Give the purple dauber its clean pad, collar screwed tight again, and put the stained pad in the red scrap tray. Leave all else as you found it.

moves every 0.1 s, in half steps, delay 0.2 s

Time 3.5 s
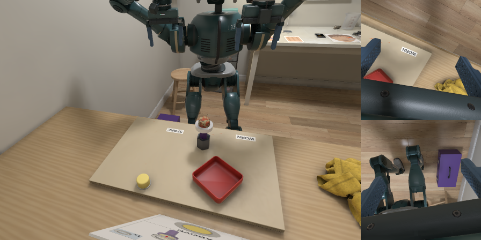C538 R485556451499600500400499508110e433519504 L563553414500600500600500492110e620512460

hold
B503499499
B511498498
B523496496
B535494495
B545491493
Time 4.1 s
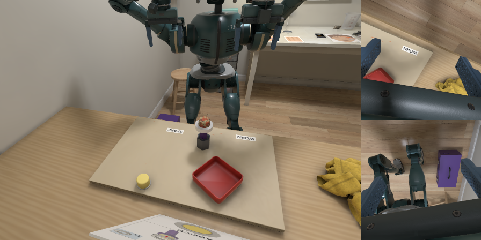C538 R484556449499600499400499508110e433519502 L561553412500600500600500492110e619512459

B553489491
B560488490
B564488490
B565488489
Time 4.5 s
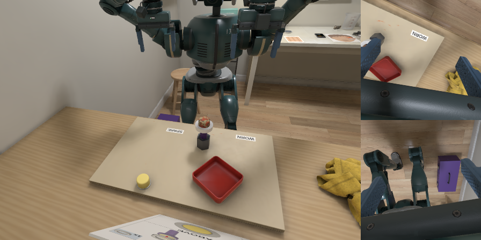C538 R476556431499600499401499511110e427519487 L553553392500600500599500489110e613512440

B565487489
B563488490
B559489491
B552490491
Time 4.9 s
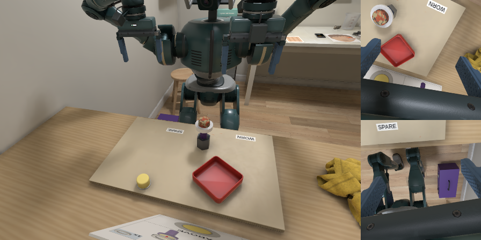C538 R465556406499600500401499514110e418519464 L541553364500600500599500486110e602512411

B544491492
B535493494
B524495496
B512498498
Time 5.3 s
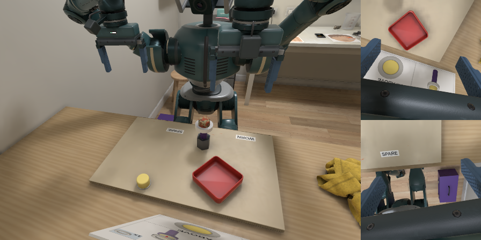C538 R456557387499600500401499516110e410519445 L531553343500600500599500484110e593512387

hold
hold
hold
hold
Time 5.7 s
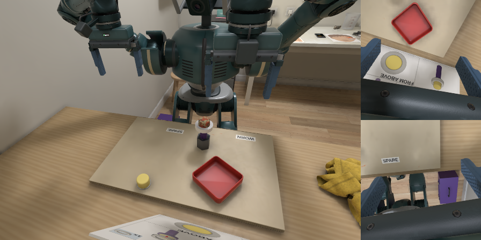C538 R454556383499600500401499517110e408519439 L529553339500600500599500483110e590512380

L498504502500502500470
L490526521500518500500
L482550542500534500500
L475568555500546500500
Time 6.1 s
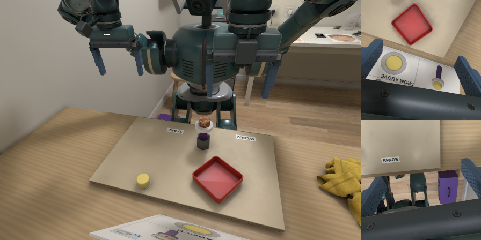C538 R455556383499600500401499517110e408519440 L528554340500600500598500481100e590512380

L472576561500554500500e511516489
L470580565502556500500e505516487
L470580565502556500500e498518484
L470580565502556500500
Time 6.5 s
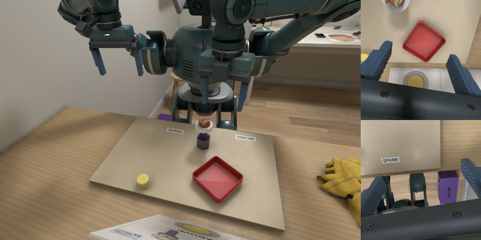C538 R454556383499600500401499517110e408519440 L523569351500600499586500448080e593515378

L472576563500552502500
L477564553500544502500
L484544538500532500500
L490524521502516500500
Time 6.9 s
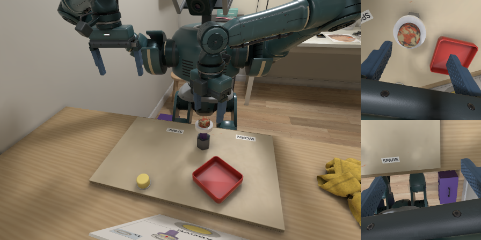C538 R454556383499600500401499517110e408519440 L517586365500600500559500419080e591519374

L497508506500506500500
L500500500
hold
L500504500502500500492
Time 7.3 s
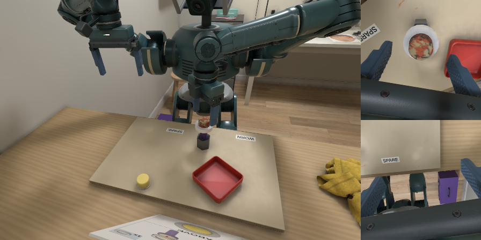C538 R454556383499600500401499517110e408519440 L515590369500600500549500413080e589522372

L500526500e496504496
L500550500
L500562500
L500556500
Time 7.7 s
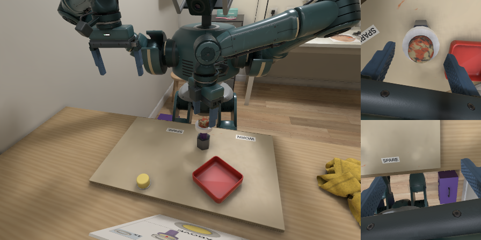C538 R454556383499600500401499517110e408519440 L515593369500600500549500413072e589522372

L500536500
L500516500
hold
hold
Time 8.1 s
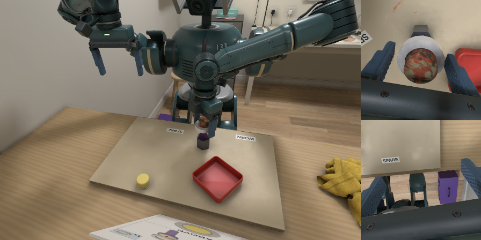C538 R454556383499600500401499517110e408519440 L515603369500600500549500413072e587526369

L500498500500500500460
L500498500500500500460
L500500500498500500460
L500500500498500500460
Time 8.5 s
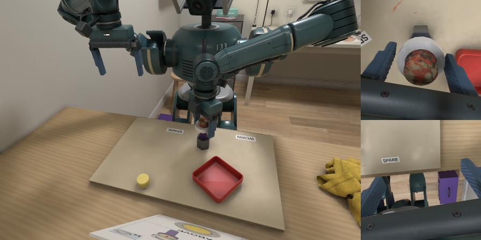C538 R454556383499600500401499517110e408519440 L515603369500600500549500413064e587527369

L500500500500492500490
L500500500500454500490e495482511
L500500500500412500490
L500500500500392500500e488468521
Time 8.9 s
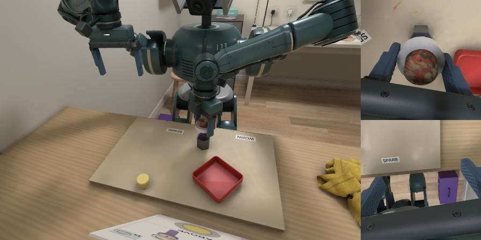C538 R454556383499600500401499517110e408519440 L515603369500600500554500416058e587526369

L500500500500388500500
L500500500500388500500e484464524
L500500500500388500500
L500500500500388498500e479464528
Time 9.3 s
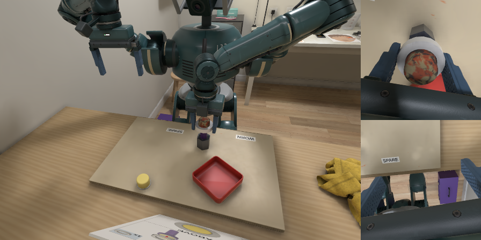C538 R454556383499600500401499517110e408519440 L515603369500600500598500478058e585520373

L500500500500388498500
L500500500500390500500e475464535
L500498500500388500500
L500498500500388498500
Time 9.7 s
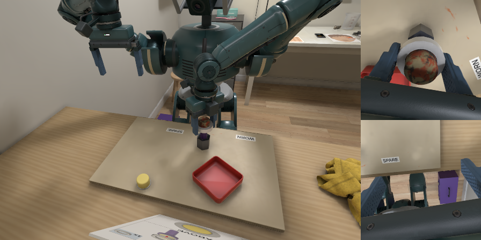C538 R454556383499600500401499517110e408519440 L515603369500600500582500557058e581513379

L498498498500388500500e466468540
L498498498500390500500e471476533
L500498498500390500500e485488516
L500498498500388500500e498498504
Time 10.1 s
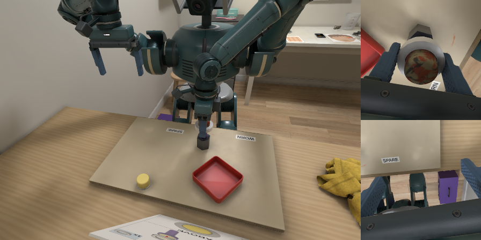C538 R455556383499600500401499517110e408519440 L516603369500600500515500599058e575506387

L498498498500388500500e502502500
L498498498500388500500e502502498
L498498498500390500500e502500498
L500498498498388500500e496498502
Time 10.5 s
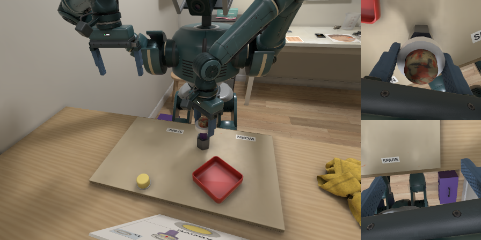C538 R454556383499600500401499517110e408519440 L515603369500600500438500578058e573504389

L500498498498390500500e496496504
L500500498500390500500e498498502
L500500498500388500500e500500500
L500500498500388500500e502502500
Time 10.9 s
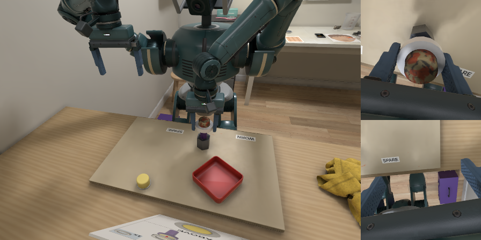C538 R454556383499600500401499517110e408519440 L515603369500600500400500508058e572504389

L500500498500396500500e500500500
L500500498500426500500e500500500
L500500498498462500510
L500500498498486500500e502502498
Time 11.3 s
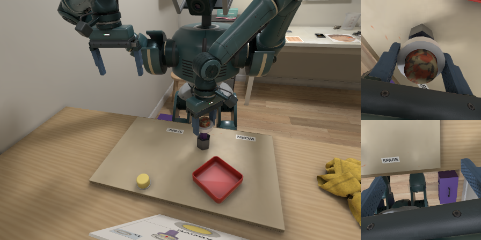C538 R454556383499600500401499517110e408519440 L515603369500600501423500436058e572504390

hold
hold
L500500502500508500500
L500500502500546500500
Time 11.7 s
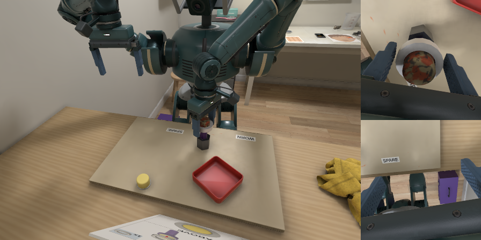C538 R454556383499600500401499517110e408519440 L515603369500600500430500428068e572504389

L500500500500588500500
L500500500502610500500
L500500500500614500500
L500502500500614500500
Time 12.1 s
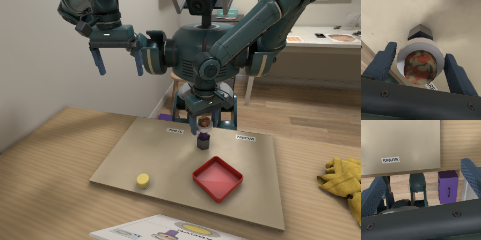C538 R454556383499600500401499517110e408519440 L515603369500600500407500464068e575506386

L500502500500612500500
L500500500500612500500e521532472
L500500500500612500500
L498500500500612500500
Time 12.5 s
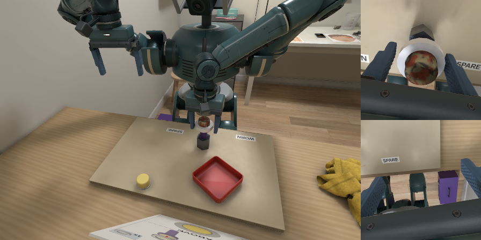C538 R454556383499600500401499517110e408519440 L515603369500600500411500545068e582514377

L498500500502614502500e516534476
L500500500502614502500
L502500500500614500500
L500502500500614500500
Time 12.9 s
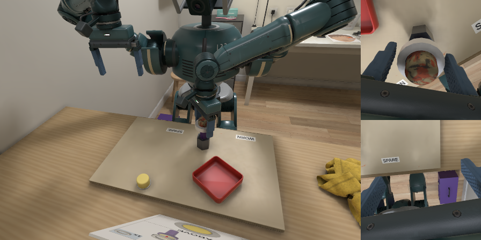C538 R454556383499600500401499517110e408519440 L515603369500600500473500596068e585521372

L500500500500612500500e509528485
L500500500500612500500
L500500502500612500500
L500502500500612500500e507526487
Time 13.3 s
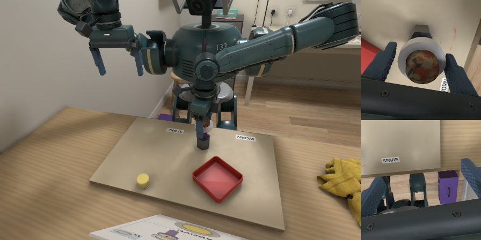C538 R454557383499600500401499517110e408519440 L515603369500600500553500585068e588528368

L500500500500614500500
L500500500500614500500
L500500500502614500500e503522492
L500500500502614500500
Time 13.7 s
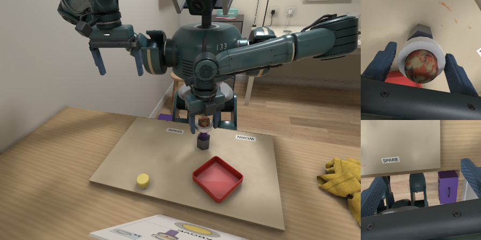C538 R454556383499600500401499517110e408519440 L515603369500600500598500518068e589534365

L498500500500614500500
L500500500500614500500
L500500500500606500500e501518494
L500500500500566500500
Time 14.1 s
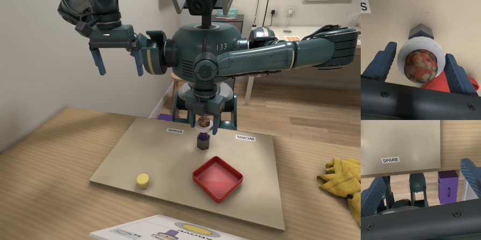C538 R454556383499600500401499517110e408519440 L515603369500600500579500439068e590540363

L500500500500526500500
hold
hold
L500500500500498500460
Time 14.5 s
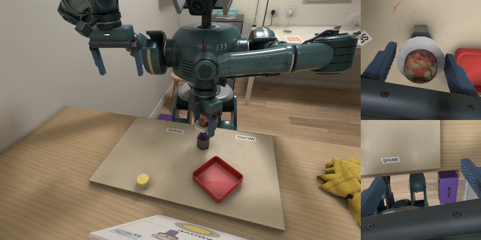C538 R454556383499600500401499517110e408519440 L515603369500600500549500413068e590542362

L500500500500500500460
L500500500500500500460
L500500500500500500460
L500500500500492500490
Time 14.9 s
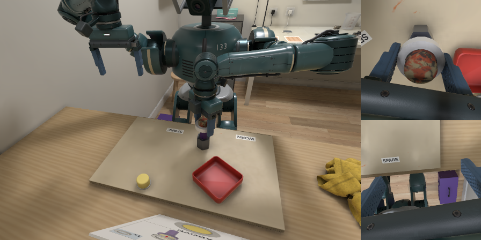C538 R454556383499600500401499517110e408519440 L515603369500600500549500413058e590542362

L500500500500454500490
L500500502500412500490
L500500500500392500500e499476508
L500500500500388500500
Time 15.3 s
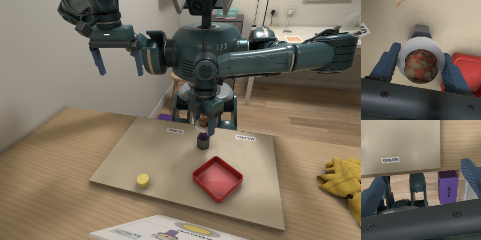C538 R454556383499600500401499517110e408519440 L515603369500600500567500426058e590542362

L500500500500388500500
L500500500500388500500e497474510
L500500500500388500500
L498500500500388500500
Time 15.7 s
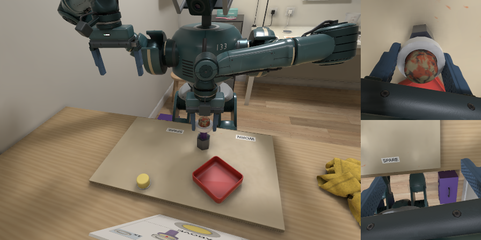C538 R454556383499600500401499517110e408519440 L515603369500600500600500498058e590537364

L498500500500388500500e493472513
L498500500500390500500
L498500500500388500500
L498500500500388500500e489470515
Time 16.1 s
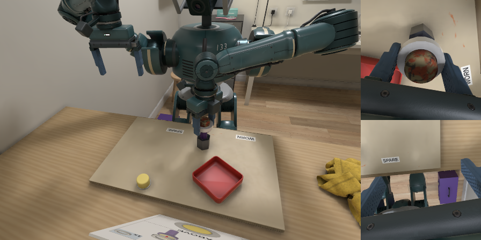C538 R455556383499600500401499517110e408519440 L516603369500600500569500572058e589531367

L498500500500388500500
L498500498500390500500
L498500498500388500500e486466521
L498500498500388500500
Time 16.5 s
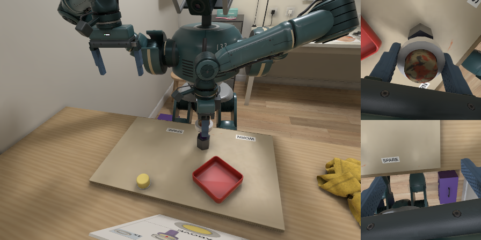C538 R455556383499600500401499517110e408519440 L515602369500600500495500600058e587525370

L498500498498388500500
L498500498500388500500
L500500498500388500500e477464530
L500500498500388498500
